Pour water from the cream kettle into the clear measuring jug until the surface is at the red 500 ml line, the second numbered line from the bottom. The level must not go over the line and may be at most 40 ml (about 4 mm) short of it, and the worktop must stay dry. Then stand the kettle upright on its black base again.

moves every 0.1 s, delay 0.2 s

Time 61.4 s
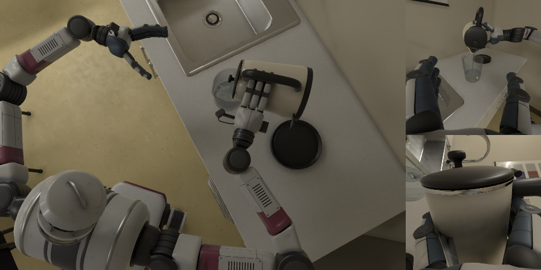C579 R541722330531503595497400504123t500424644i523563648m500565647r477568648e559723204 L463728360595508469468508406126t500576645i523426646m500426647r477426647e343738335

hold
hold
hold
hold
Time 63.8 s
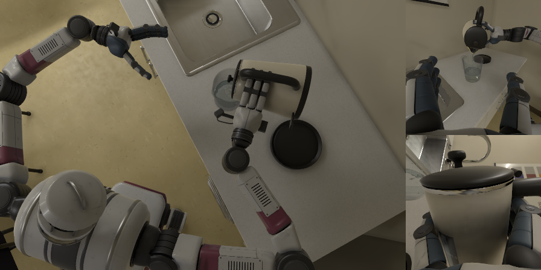C579 R540721331531502595493400505123t500424644i523563648m500565647r477568648e559723205 L463727360595508469468508406126t500576645i523426646m500426647r477426647e343738335

hold
hold
hold
hold
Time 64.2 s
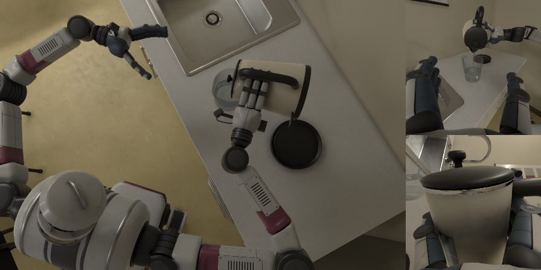C579 R539721331531502595492400505123t500424644i523563648m500565647r477568648e559722205 L463727360595508469468508406126t500576645i523426646m500426647r477426647e343738335

hold
hold
hold
hold
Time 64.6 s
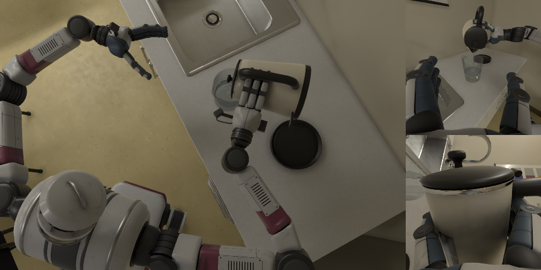C579 R539721331531502595492400505123t500424644i523563648m500565647r477568648e559722205 L463727360595508469468508406126t500576645i523426646m500426647r477426647e343738335

hold
hold
hold
hold
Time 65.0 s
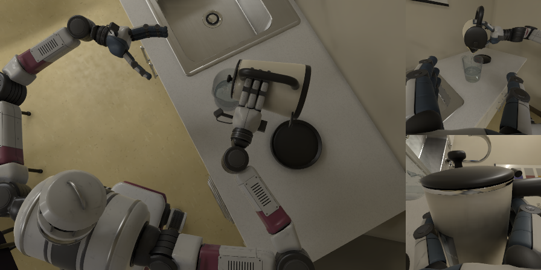C579 R539721331531502595492400505123t500424644i523563648m500565647r477568648e559722205 L463727360595508469468508406126t500576645i523426646m500426647r477426647e343738335

hold
hold
hold
hold
